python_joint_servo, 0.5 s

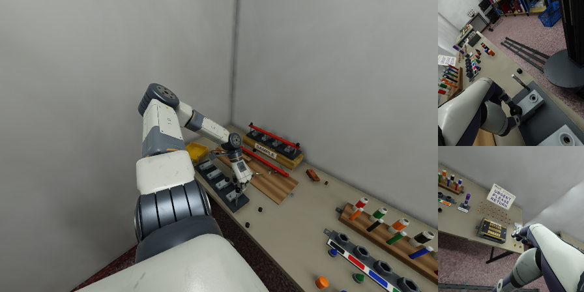R joints -50 83 105 110 96 -107 14, 340 -497 433, 0 0 -100, 100 0 0, 96, tips 15 -12 123, 21 106 124, 4 106 125, -13 107 122, -28 104 102. L joints -2 103 -35 104 -36 52 73, 339 439 52, 1 0 -100, -11 99 0, 8, tips 19 -31 124, 15 -63 125, 7 -45 62, -10 -43 56, -22 -42 51. Torso joints 738. Base. Head 67 36. Camera 85 81 609, 32 74 -59, 92 -40 0
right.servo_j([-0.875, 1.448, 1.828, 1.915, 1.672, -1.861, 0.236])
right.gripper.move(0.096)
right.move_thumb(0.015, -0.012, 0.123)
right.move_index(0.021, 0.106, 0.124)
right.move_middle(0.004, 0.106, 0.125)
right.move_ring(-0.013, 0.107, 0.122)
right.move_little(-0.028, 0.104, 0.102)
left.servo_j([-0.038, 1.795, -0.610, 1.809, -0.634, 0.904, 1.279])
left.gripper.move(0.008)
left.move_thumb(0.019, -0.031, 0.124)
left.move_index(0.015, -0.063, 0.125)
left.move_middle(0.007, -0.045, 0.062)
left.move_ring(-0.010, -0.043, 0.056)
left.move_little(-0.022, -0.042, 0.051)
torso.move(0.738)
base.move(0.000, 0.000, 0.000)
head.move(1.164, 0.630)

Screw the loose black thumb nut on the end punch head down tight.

right.servo_j([-0.873, 1.446, 1.830, 1.917, 1.673, -1.863, 0.236])
left.servo_j([-0.091, 1.651, -0.400, 1.748, -0.871, 1.195, 1.232])
left.gripper.move(0.000)
left.move_thumb(0.017, -0.063, 0.110)
left.move_index(0.021, -0.030, 0.109)
left.move_middle(0.007, -0.045, 0.063)
left.move_ring(-0.010, -0.042, 0.056)
left.move_little(-0.021, -0.041, 0.052)
head.move(1.163, 0.630)
